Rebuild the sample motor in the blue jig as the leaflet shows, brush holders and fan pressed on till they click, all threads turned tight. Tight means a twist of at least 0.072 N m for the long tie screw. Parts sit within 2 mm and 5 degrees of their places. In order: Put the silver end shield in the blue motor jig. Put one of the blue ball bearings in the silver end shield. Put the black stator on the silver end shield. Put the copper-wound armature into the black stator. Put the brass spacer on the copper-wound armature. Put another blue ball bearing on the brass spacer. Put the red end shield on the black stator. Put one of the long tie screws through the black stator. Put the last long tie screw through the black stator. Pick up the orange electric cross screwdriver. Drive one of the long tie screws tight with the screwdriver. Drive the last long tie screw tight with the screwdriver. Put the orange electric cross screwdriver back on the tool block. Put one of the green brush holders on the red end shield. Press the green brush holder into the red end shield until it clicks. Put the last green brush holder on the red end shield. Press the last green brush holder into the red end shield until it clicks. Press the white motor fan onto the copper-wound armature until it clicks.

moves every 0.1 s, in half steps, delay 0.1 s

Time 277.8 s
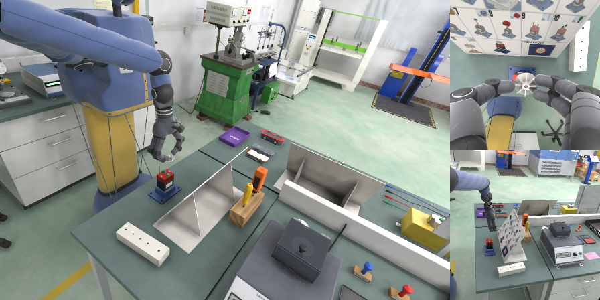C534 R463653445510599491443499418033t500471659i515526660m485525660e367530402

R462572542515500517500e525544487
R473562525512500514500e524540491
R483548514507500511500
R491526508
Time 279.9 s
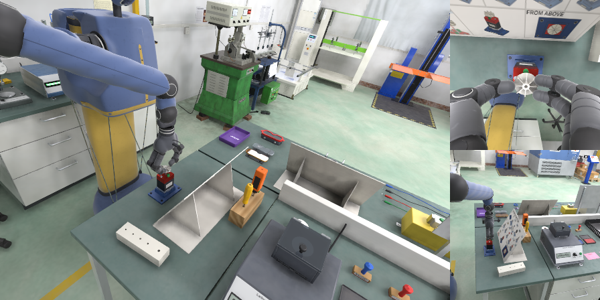C534 R462669448501600498443499418032t500471659i515526660m485525660e375539401

R499508502
R499498502
hold
hold
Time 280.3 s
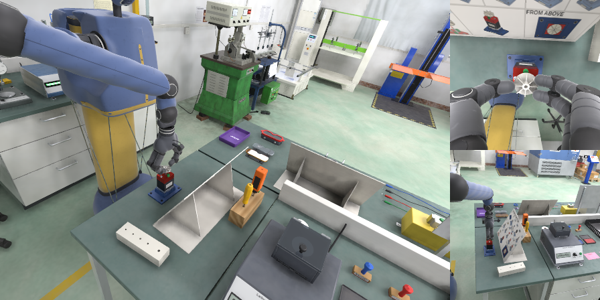C534 R462670447501600498443499418033t500471659i515526660m485525660e375539401

hold
hold
hold
R501496503
hold
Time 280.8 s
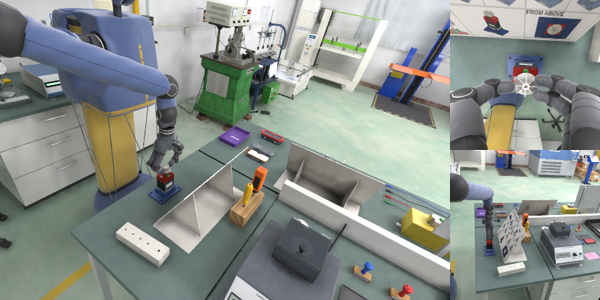C534 R462670447501600498443499418033t500471659i515526660m485525660e376539401

hold
R500498506
hold
R498498506
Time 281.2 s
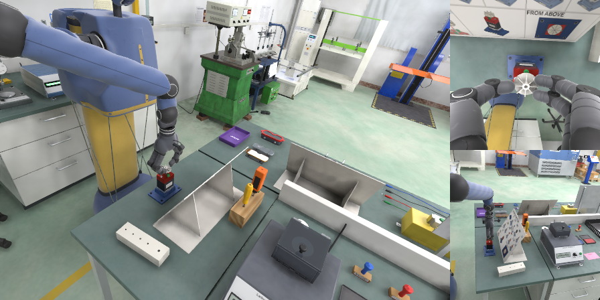C534 R462670448501600498443499418033t500471659i515526660m485525660e376539401

R495498503
hold
R496496501
R498498499
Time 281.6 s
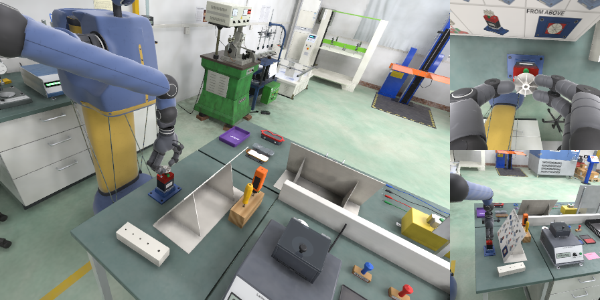C534 R461670448501600498443499418033t500471659i515526660m485525660e375539400

R500498500
R502498501
R504498501
R503498503
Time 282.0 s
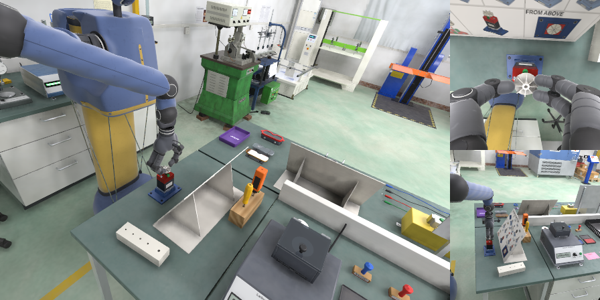C534 R462670447501600498443499418033t500471659i515526660m485525660e375539400

hold
R498498506
hold
hold
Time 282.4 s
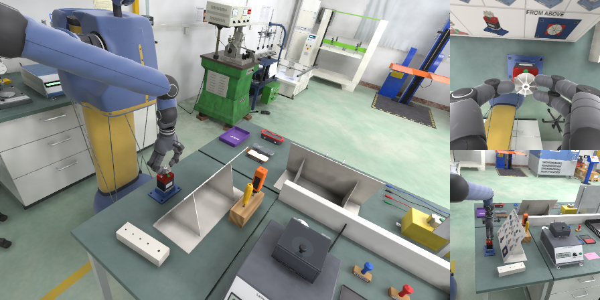C534 R462670448501600498443499418033t500471659i515526660m485525660e376539400

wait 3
R499500504502500501500
R499504504
R499508502
R499510502
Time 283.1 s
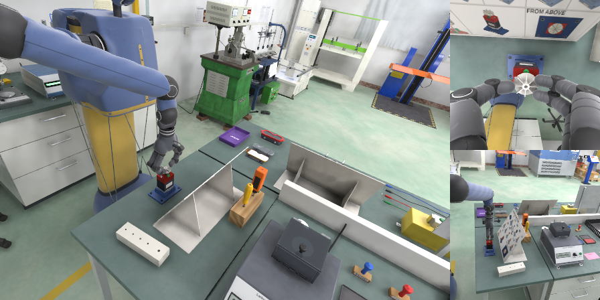C534 R462671448500600499443500418033t500471659i515526660m485525660e376540400

R499506504
R499496504
hold
R499498502
